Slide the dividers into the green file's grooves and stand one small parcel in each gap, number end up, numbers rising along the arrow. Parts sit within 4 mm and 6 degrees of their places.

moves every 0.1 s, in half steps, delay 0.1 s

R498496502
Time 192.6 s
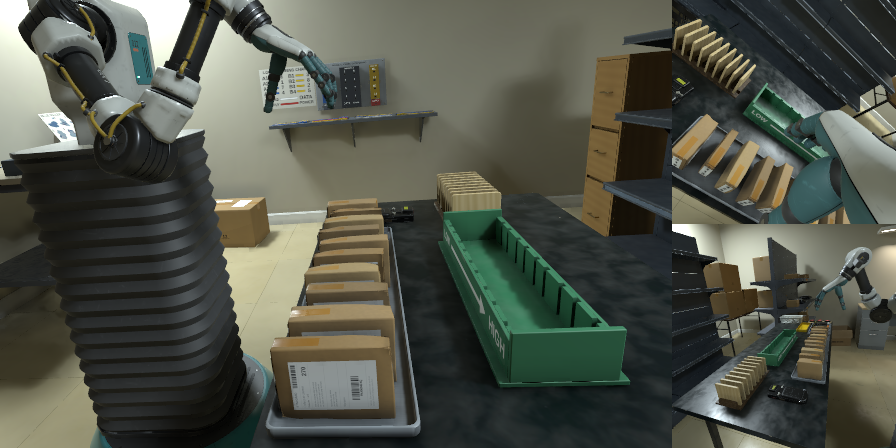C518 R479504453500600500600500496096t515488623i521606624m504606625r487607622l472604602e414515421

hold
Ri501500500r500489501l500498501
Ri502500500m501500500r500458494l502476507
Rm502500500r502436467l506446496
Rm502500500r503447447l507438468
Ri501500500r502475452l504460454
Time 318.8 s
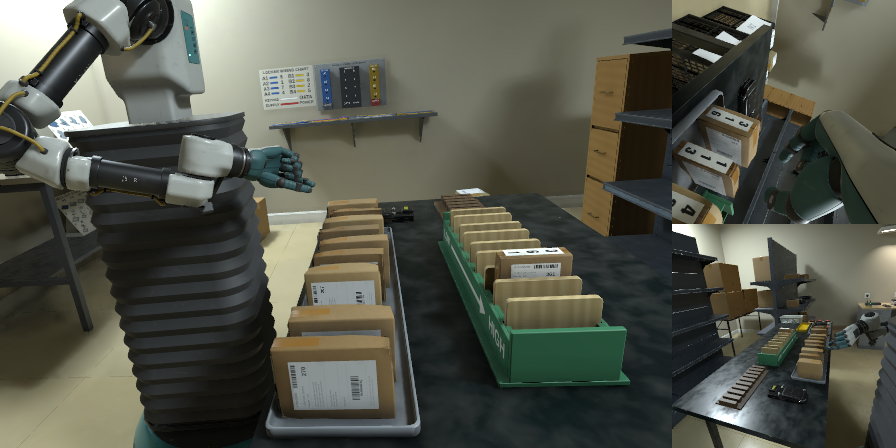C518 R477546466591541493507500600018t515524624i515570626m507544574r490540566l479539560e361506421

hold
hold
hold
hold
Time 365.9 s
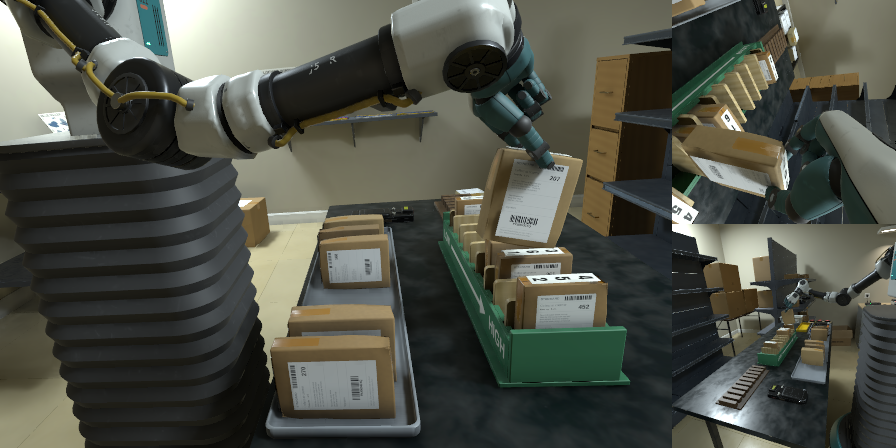C518 R551521370561579496506500600017t515526624i516570625m507545563r490542556l478542551e451501363

hold
hold
hold
hold
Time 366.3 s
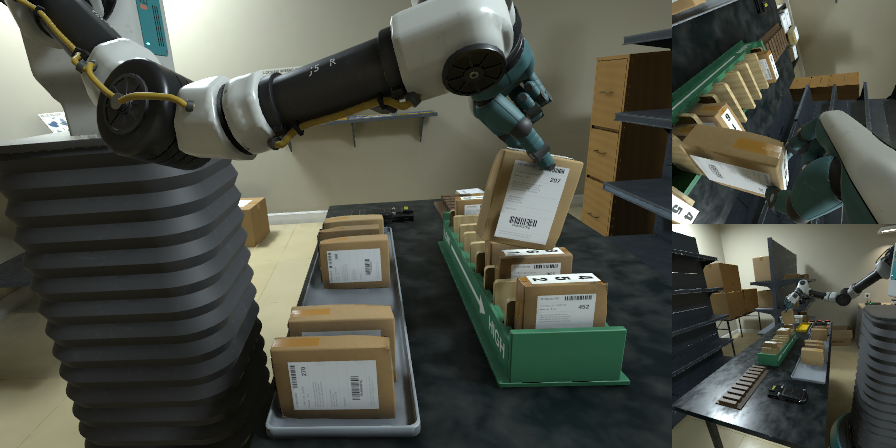C518 R551521370561579496506500600017t515526624i516570625m507545563r490542556l478542551e451501363

R494492502
hold
Rt501508498r500501500
hold
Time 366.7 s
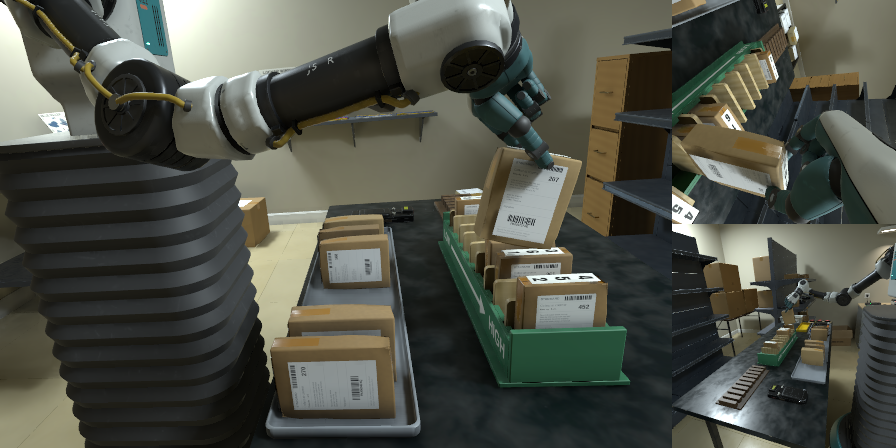C518 R551521370561579496506500600017t515526624i516570625m507545563r490542556l478542551e451501363

hold
B500502500
B500510500
B501525500
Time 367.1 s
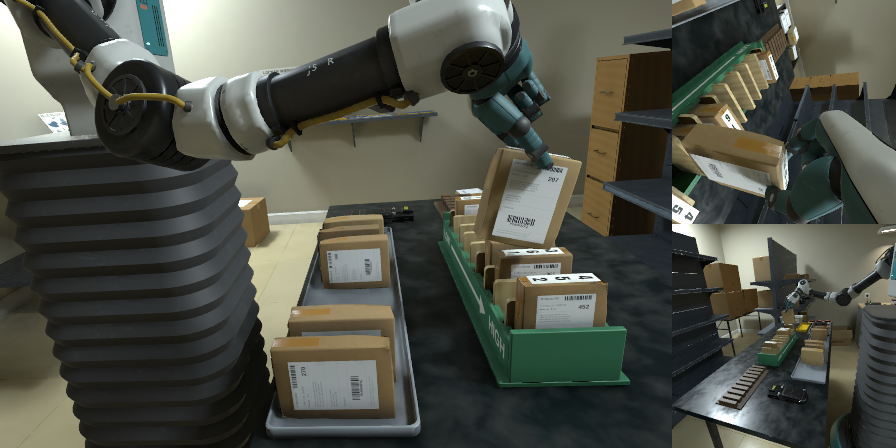C518 R551521370561579496506500600017t515526624i516570625m507545563r490543556l478542551e451501363

B501539500
B502550500
B502556501
B502557501
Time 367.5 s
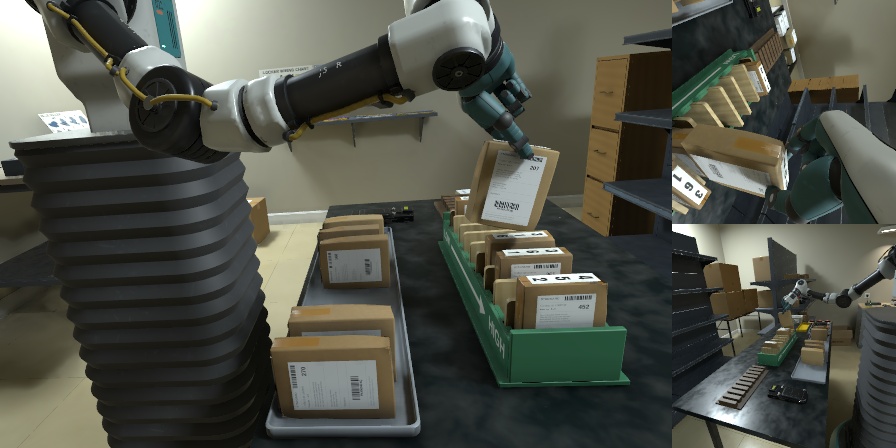C518 R553520389561579496506500600017t515526624i516570625m507545563r490543556l478542551e452501379

R496498494 B502553500
B502545500
B501532500
B500518500
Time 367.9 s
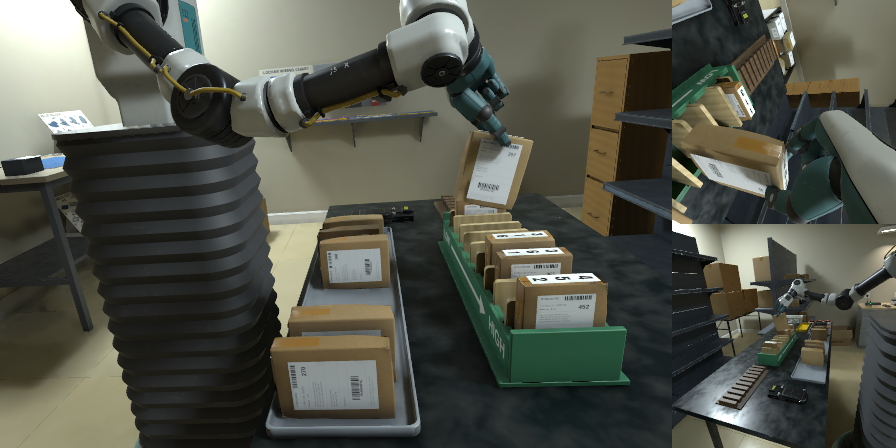C518 R555520411561579496506500600017t515526624i516570625m507545563r490543556l478542551e455501401

hold
hold
hold
hold
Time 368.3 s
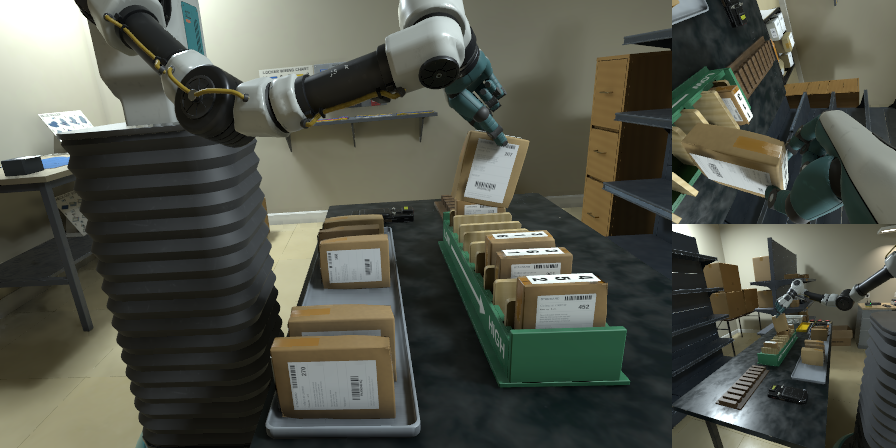C518 R555521412561579496506500600017t515526624i516570625m507545563r490543556l478542551e455501406

hold
hold
hold
hold
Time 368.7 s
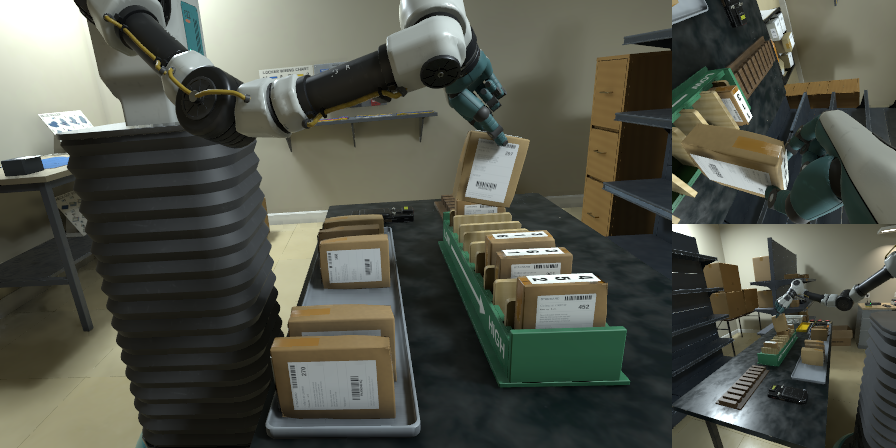C518 R555521414561579496506500600017t515526624i516570625m507545563r490543556l478542551e455501406

hold
R496508500500500492500
R494520500502500484500
R492530498503498482500
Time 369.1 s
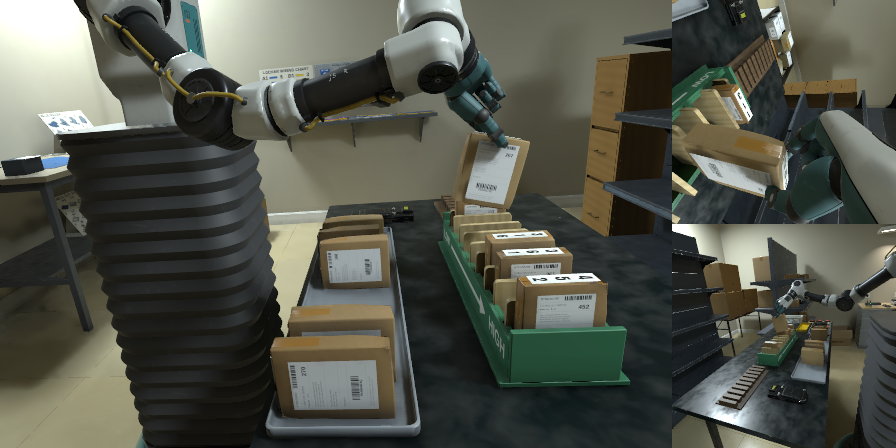C518 R555522413564577496506500600017t515526624i516570625m507545563r490543556l478542551e454502406

R496528496503498482500
R500530496500500488500
R504532498500500492500
R510538502
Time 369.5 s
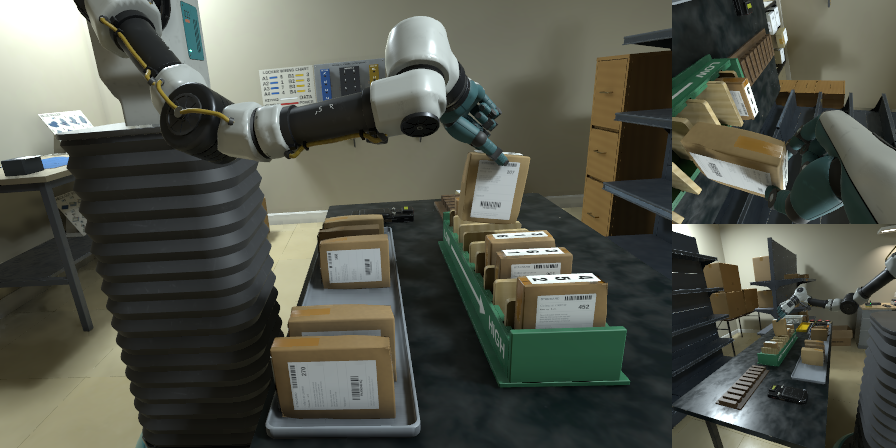C518 R555529412571570498505497600017t515526624i516570625m507545563r490543556l478542551e449506405

R514544502t501508499
R510530502
hold
R498496502
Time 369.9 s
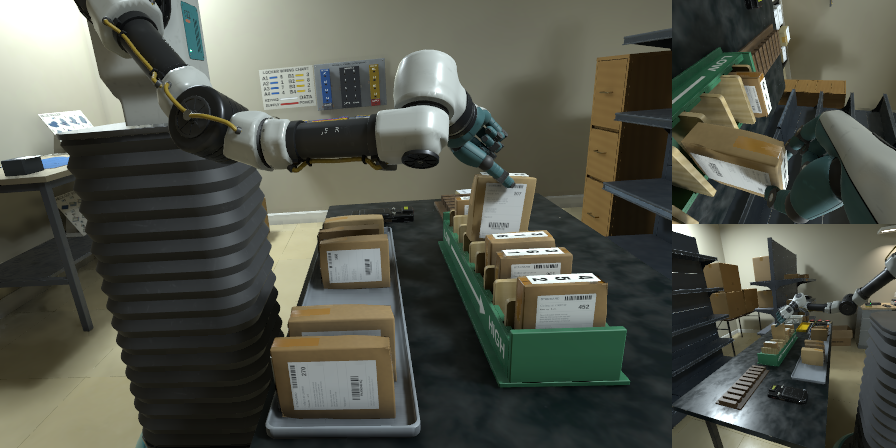C518 R558536412572569498505497600017t516525624i516570625m507545563r490543556l478542551e451507408

hold
hold
R508506502496500500500
R516518502494500500500
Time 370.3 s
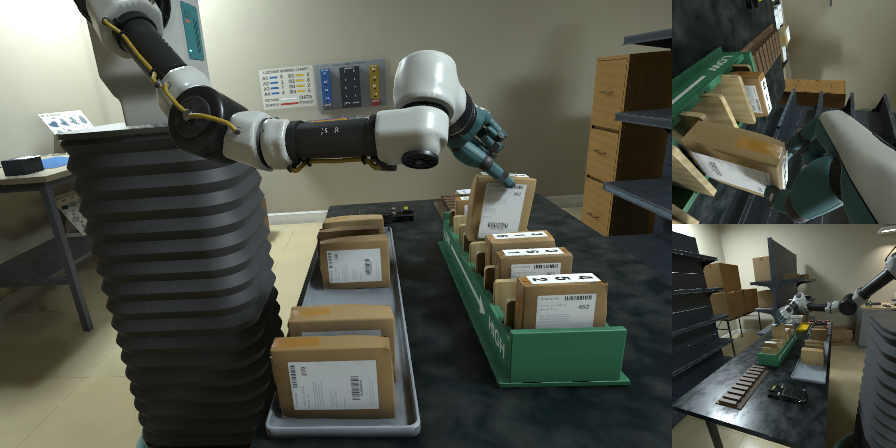C518 R558536412572569498505497600017t516525625i516570625m507545563r490543556l478542551e451507408

R516526502
R512528500
R504532500500500498500
R498534502498500494500
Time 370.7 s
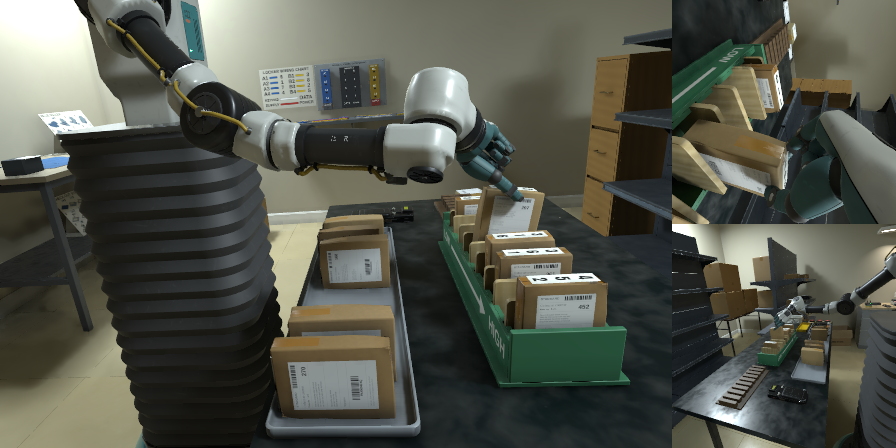C518 R561543412572569497505499600017t516525625i516570625m507545563r490543556l478542551e454506410

R484542504498500484500
R476546505499500476500
R474540503499502478500
R482524501498502484500t500506499i500494499
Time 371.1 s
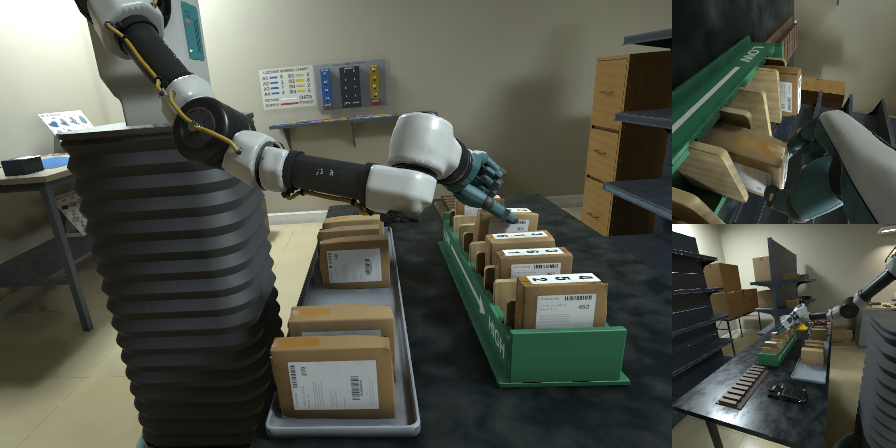C518 R559552412579561496505499600017t516525625i516570625m507545563r490543556l478542551e450511412

R490512504498500492500t500502500i500498500
R494506504t500499500i500501500
Rt500497500i500503500
R498496502t500497500i500503500
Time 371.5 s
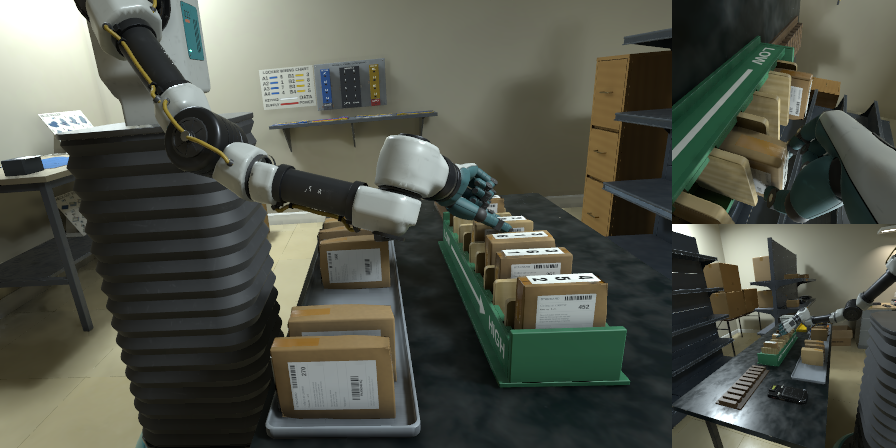C518 R557555412583556496505500600019t516524625i515571625m507545563r490543556l478542551e446514413

R498482502
R496466502i500498500m500499503r500499502l500499502
R478456507m500499507r500497504
R454456515500500498500m500498508r500498506l501498506
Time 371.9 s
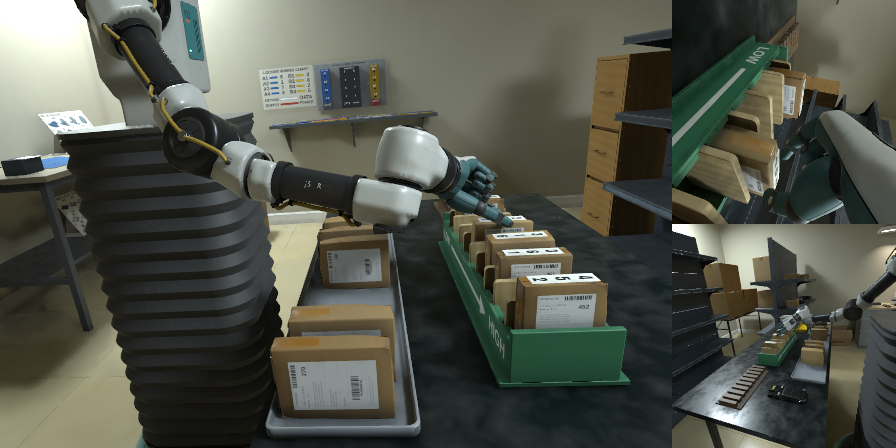C518 R557551412582556496505500600022t516522625i515572625m507544564r490542557l478541552e445514412

R425466524500500496500m500499507r500499504l500499503
R405478529500500494500m500500505r500500502
R395488533500500494500m500500502r500500502l501499503
R393494535498500494500m500501502
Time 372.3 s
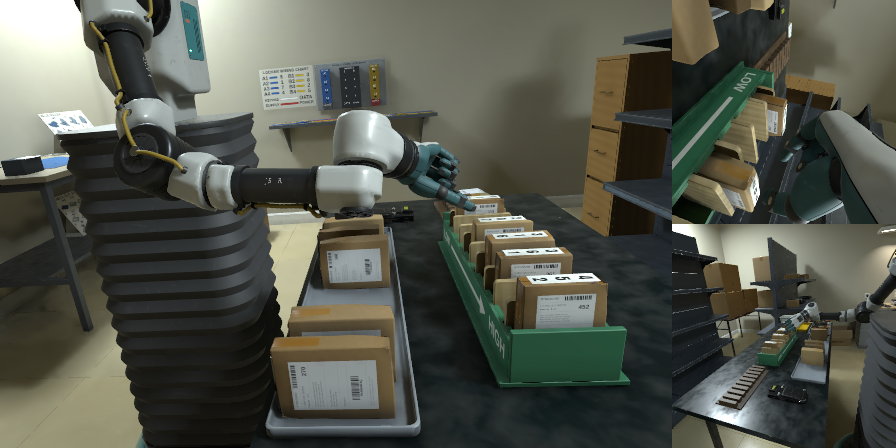C518 R541545416584554495506500600020t516522625i515571625m507543573r490540562l478540556e429519407

R395500537498500492500r500500502l501499503
R395504537500500492500r500500502l500500502
R393504535500500492500r500500502
R395504533500500492500r500500502
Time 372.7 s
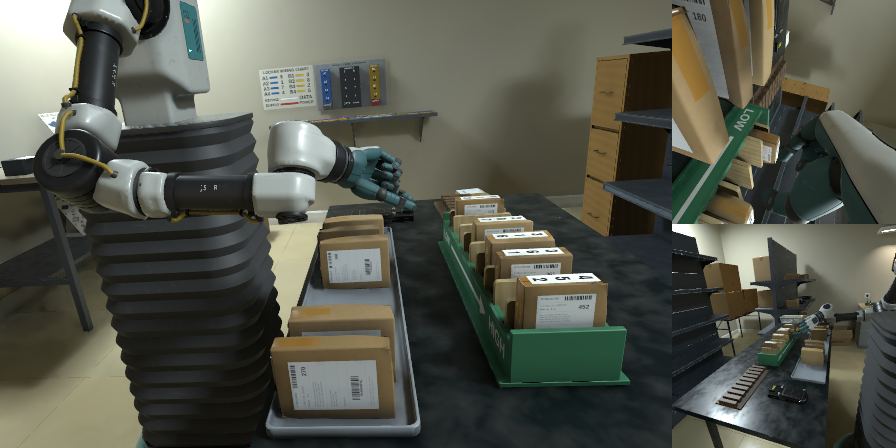C518 R519546423586550495506500600021t516522625i515571625m507544574r490540565l479539559e404519401

R395506533500500492500
R395508535498500492500
R395512535498500492500
R399518533498500494500
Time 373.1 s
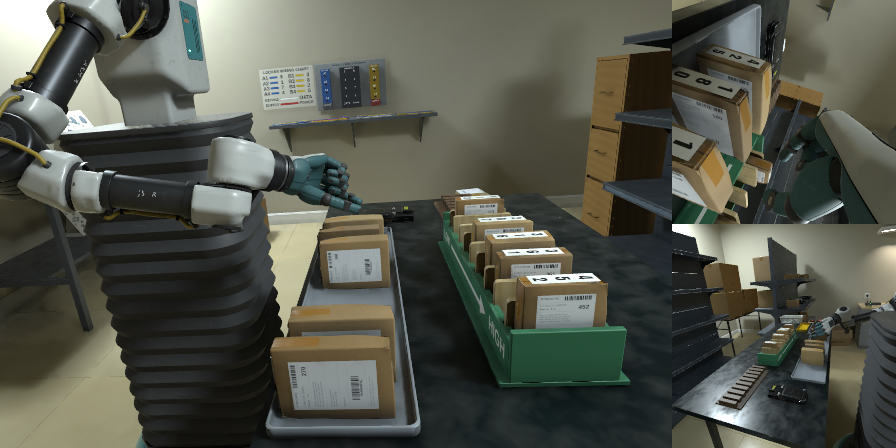C518 R497547429589545494506500600021t516522625i515571625m507544574r490540566l479539560e382511396

R405528531500502494500
R415538530500502494500
R433552524
R456560517498498496500
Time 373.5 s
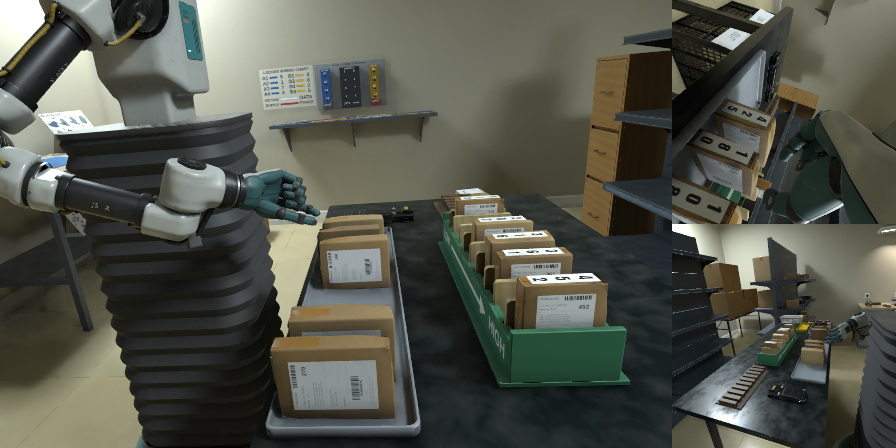C518 R478553434591541493508499600021t516522625i515571625m507544574r490540566l479539560e363506403

R480552509
R494538504500500500500
R502520502
hold
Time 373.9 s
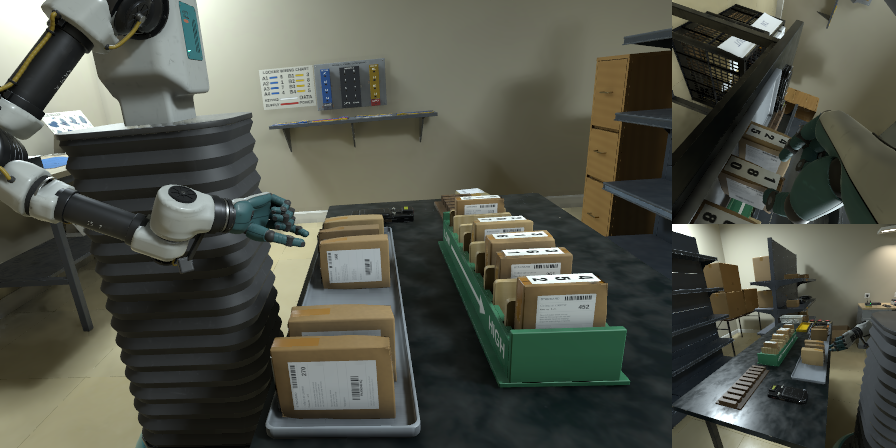C518 R474563436591540493507500600021t516522625i515571625m507544574r490540566l479539560e358510413

hold
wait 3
R504500502
R506500502
hold
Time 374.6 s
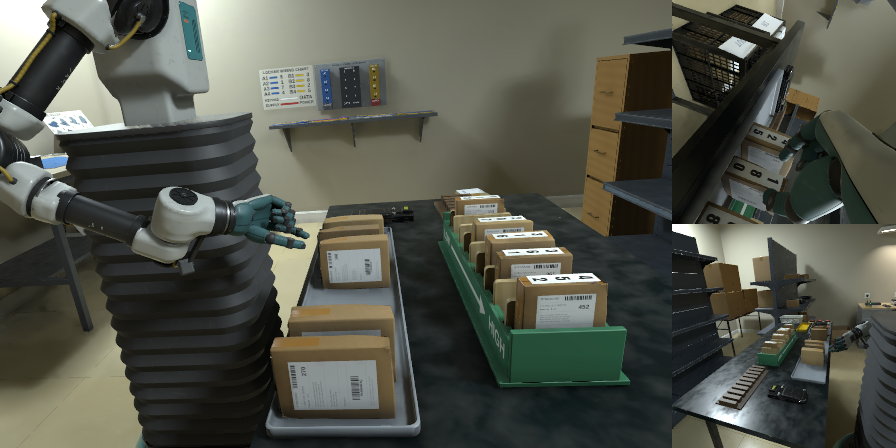C518 R474564436591540493507500600021t516522625i515571625m507544574r490540566l479539560e359511414

hold
hold
R512508502
R522516503
R534520501
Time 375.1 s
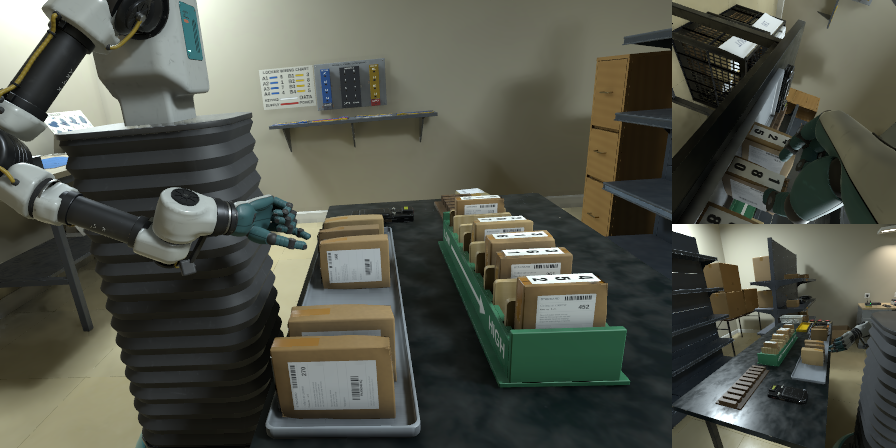C518 R475564436591540493507500600021t516522625i515571625m507544574r490540566l479539560e360512415

R538520499
R534518499
R524512501500498502500t500506500i500495500
R514506500
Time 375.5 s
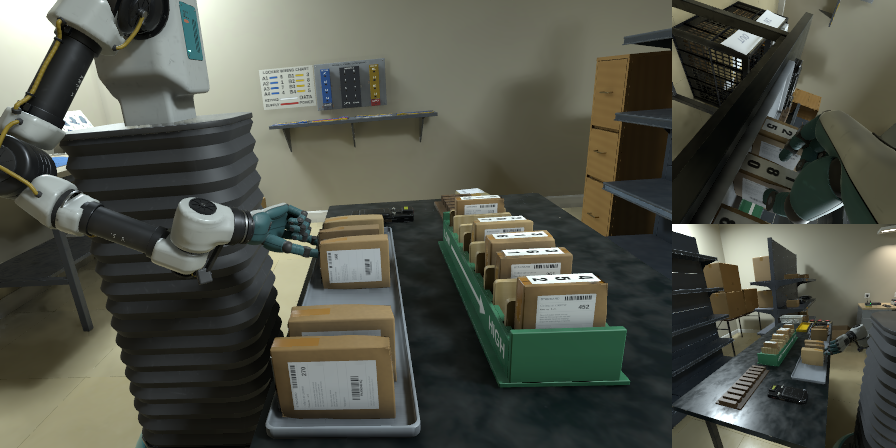C518 R482569436591540493507500600021t516522625i515571625m507544574r490540566l479539560e366518418

R508502500t499506500
Rt500506500i500495500
Rt500503499i500498499
Rt501506498i501493498m500500498r500500498l500500498
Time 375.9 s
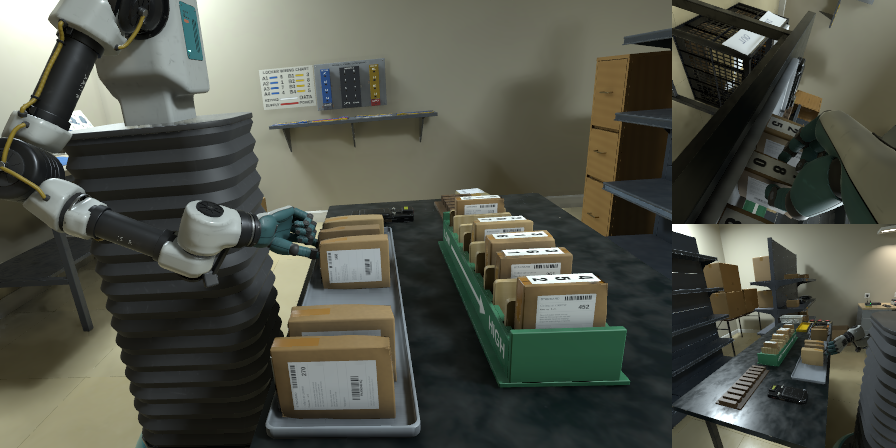C518 R483570436591541494507500600013t515527625i515567626m507544574r490540566l479539560e368519418

Rt501507498i501493498m500500497r500500497
Rt501508498i501492498l501500497
R504492502m500500497r500500497
R510482502m500500497r500500497l501501497
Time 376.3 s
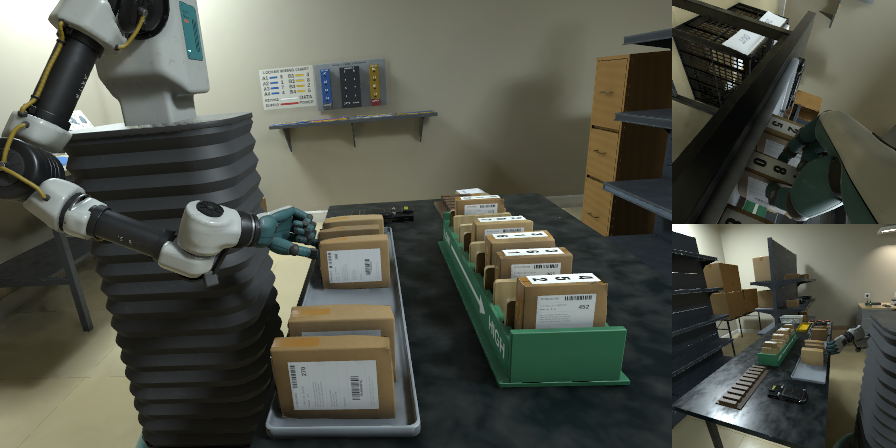C518 R483570436591541494507500600012t515528624i516566625m507544572r490540563l479539557e368519418

R520468501500500506500m500500497
R528452499500500512500m500500497r500500497l500500498
R536440497501500520500m500500497l500500498
R540432499503500526500
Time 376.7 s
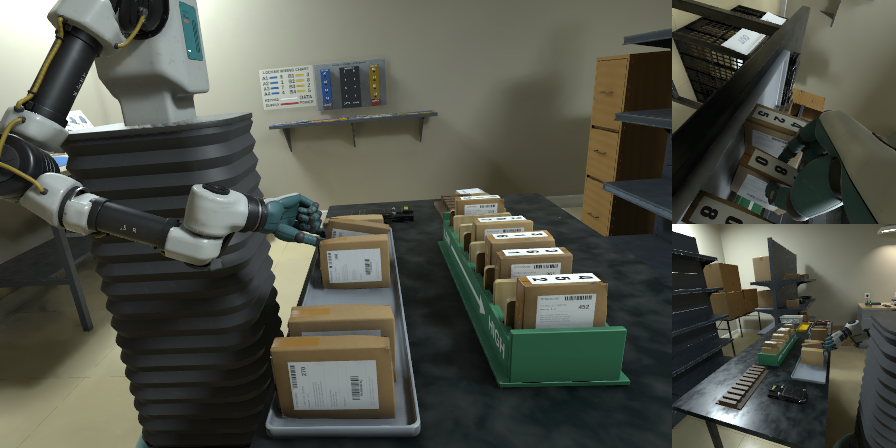C518 R487563435589546494507500600012t516528624i516566625m507544568r490540560l479540555e370518413

R542426499503500528500m500500497r499501498l500501498
R546416499503500528500
R550410497503500528500
R552402497501502522500
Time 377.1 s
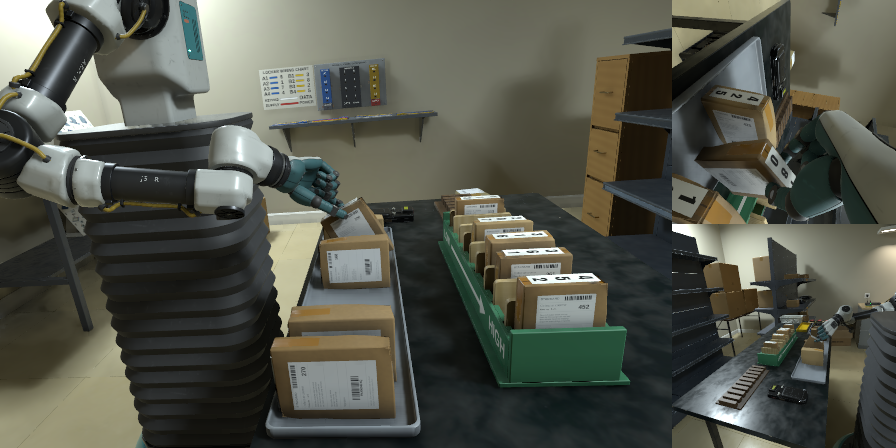C518 R495549435579562495506500600012t516528624i516566625m507544565r490541558l478541553e382510395

R554400498501502518500t500507498r500502499
R558410496502500514500
R564420494502500514500
R572436490502502516500
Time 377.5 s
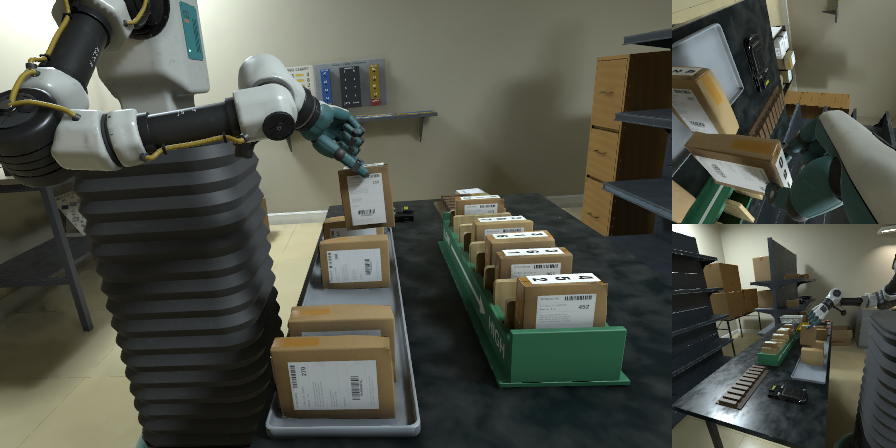C518 R506531433570571495506501600012t516528624i515566625m507544564r490542557l478541552e400504386

R580448486502502516500
R591462483502500516500
R599470481501500518500
R607478479501500518500
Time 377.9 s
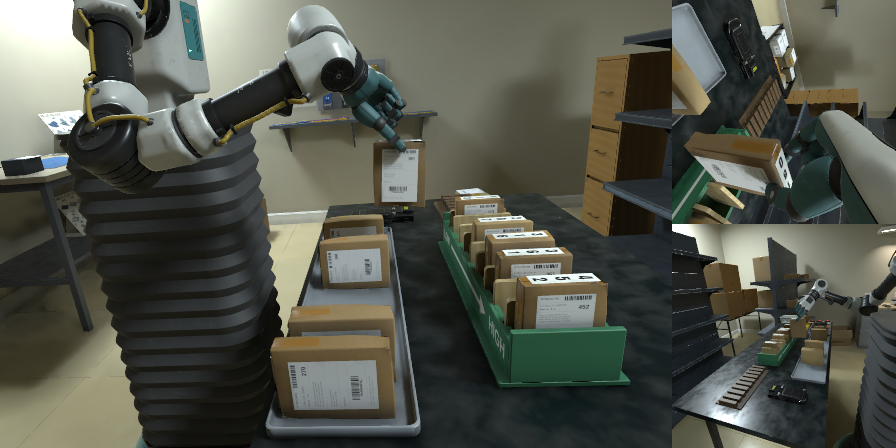C518 R523522430561579496507500600012t516528624i515566625m507544564r490543557l478541552e422511395

R607484479502500516500
R599490479500500514500
R589492481500500510500
R570494484500500506500
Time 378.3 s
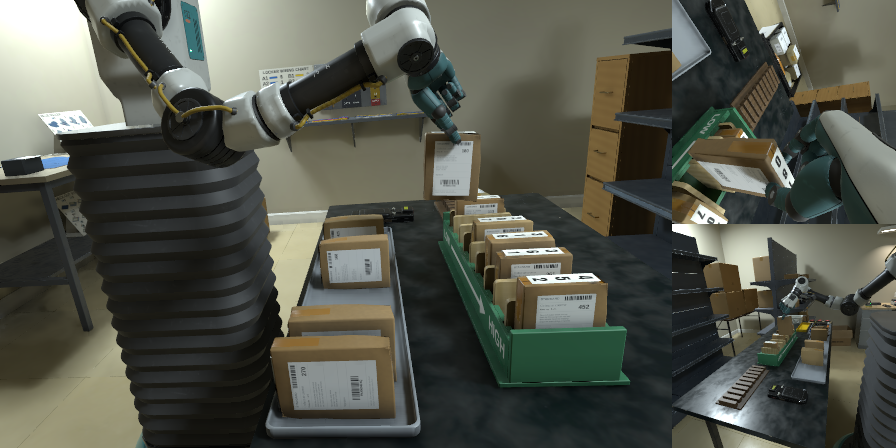C518 R544520426551586497506500600012t516528624i515566625m507544564r490543557l478541552e448508407

R552498487
R530506493
R514512498
R504508500
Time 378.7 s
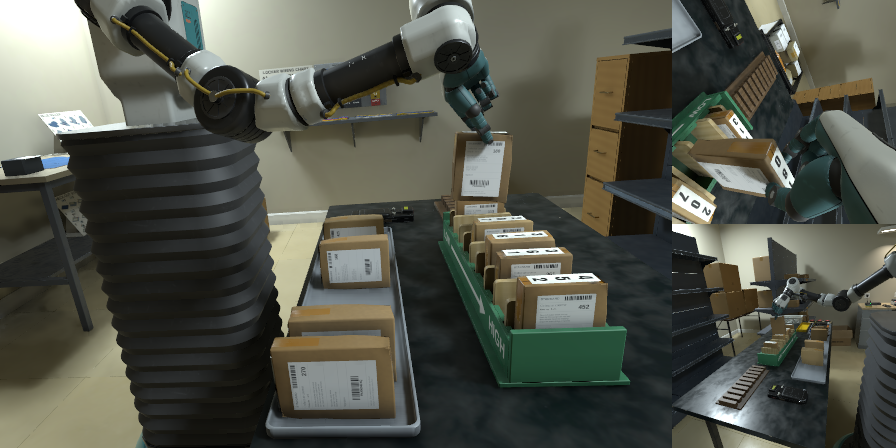C518 R554521424550587497506500600012t516528624i515566625m507544564r490543557l478541552e460501411

hold
hold
hold
hold
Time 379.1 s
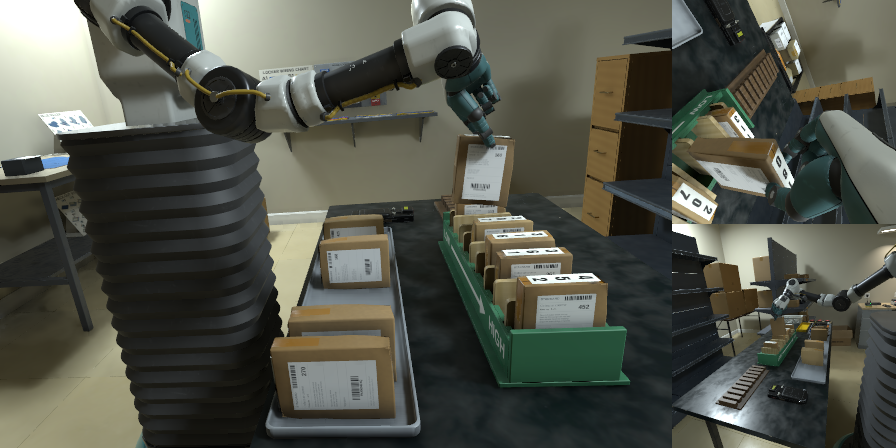C518 R555522423550586497506500600012t516528624i515566625m507544564r490543557l478541552e460501412

hold
R494494502
hold
hold
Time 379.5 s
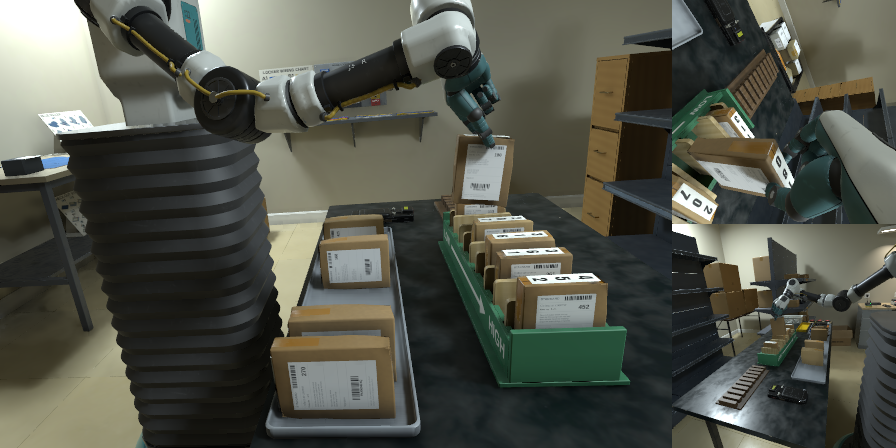C518 R554522423550586497507500600012t516528624i515566625m507544564r490543557l478541552e460501412

hold
R504510502
R512526502502498500500
R516536502
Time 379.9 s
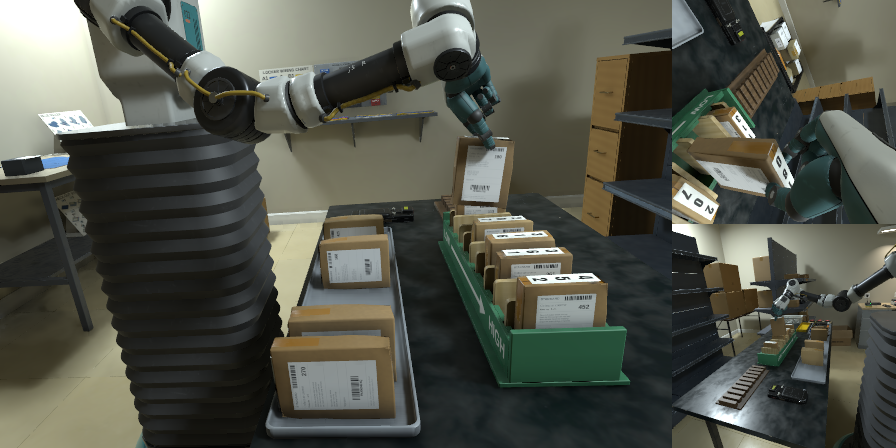C518 R555524423550586497506500600012t516528624i515566625m507544564r490543557l478541552e459501412

R514536502502498500500
R512538500
R512534500
R508520502
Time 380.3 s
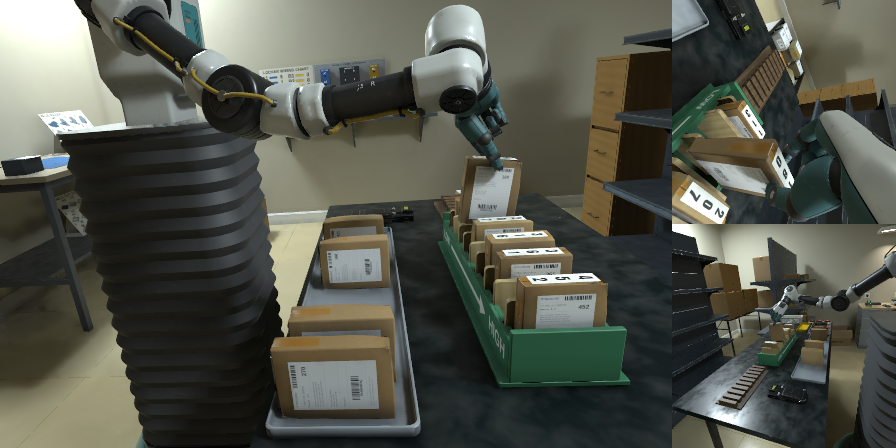C518 R558533423550587499505498600012t516528624i515566625m507544564r490543557l478541552e462501414

R502506502
hold
R496496502
hold
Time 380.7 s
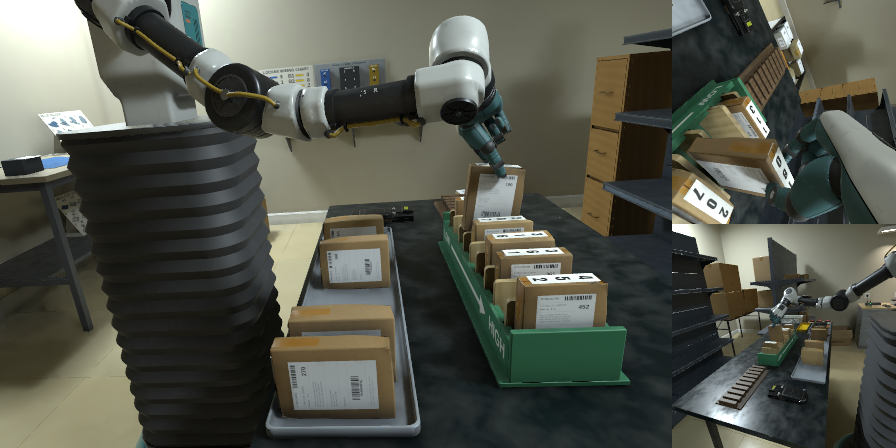C518 R559535423550587499505499600012t516528624i515566625m507544564r490543557l478541552e462500415

R500502502
R504512500
R508522502500498500500
R510526502
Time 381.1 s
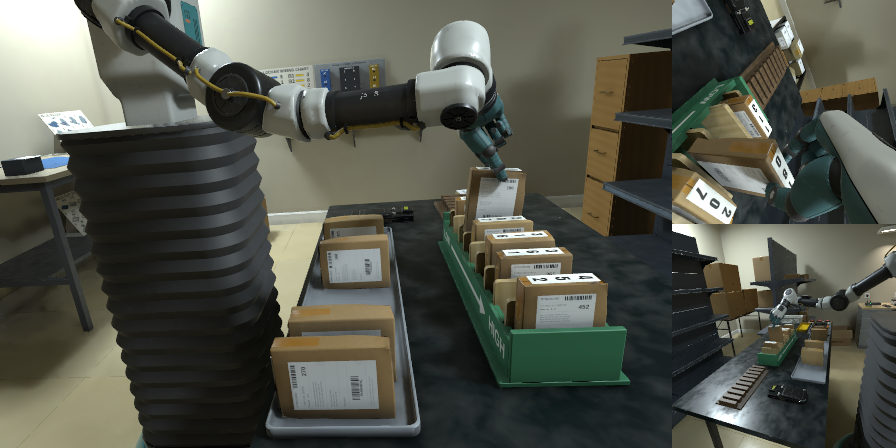C518 R560537423550587499505499600012t516528624i515566625m507544564r490543557l478541552e463500415

R508528502500500498500
R502532502498500496500
R494540504496500492500
R482546507495500482500
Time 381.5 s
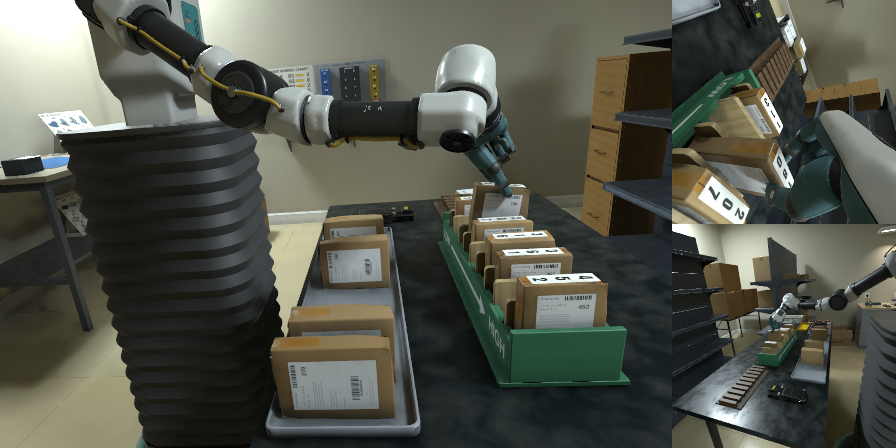C518 R562544423551586499504499600012t516528624i515566625m507544564r490543557l478541552e464499416

R476544507495500480500
R478534507496500484500
R488518506498500490500t499503499i500496499
R494508504t500501500i500499500
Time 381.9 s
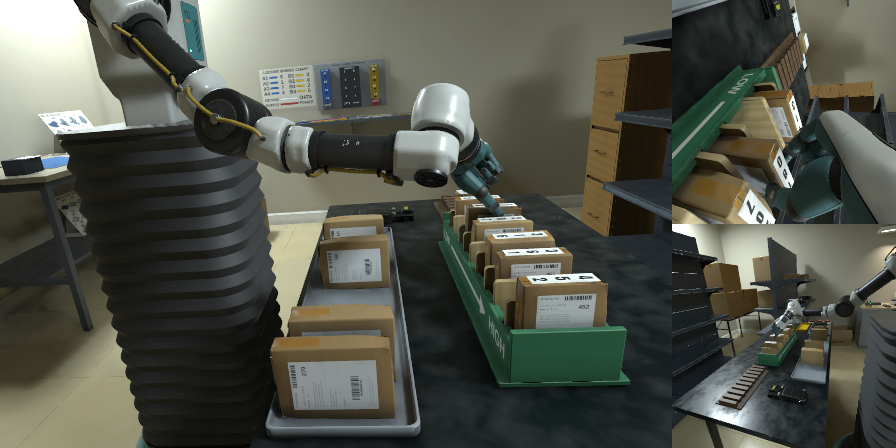C518 R558553424561579496505501600012t516528624i515566625m507544564r490543557l478541552e456508417

R498500502t500498500i500502500
Rt500497500i500503500
R498490502
R498474502
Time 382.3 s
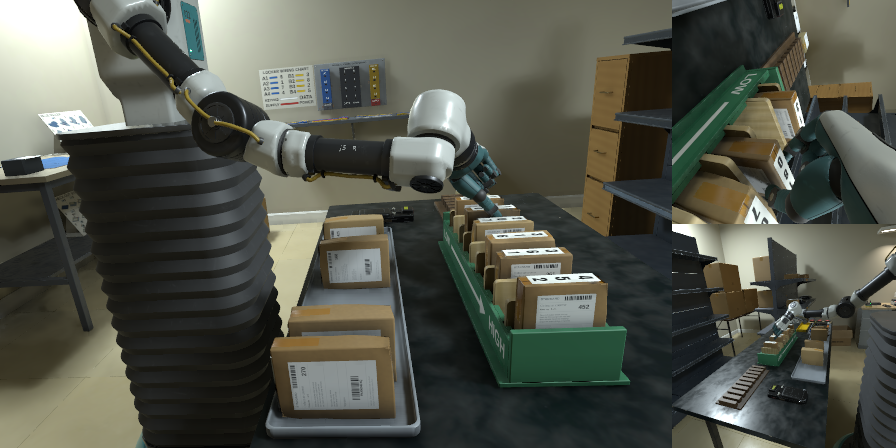C518 R558553424562579496504501600015t515526624i515568625m507544564r490543557l478541552e455509417

R486460502t500496500i500503500m500500503r500499502l500500502
R466456501498500496500i500504500m500500506r500498504l501498503
R438462500498500494500m500499507r500497504l500499505
R412468499500500490500m499500506r500497504
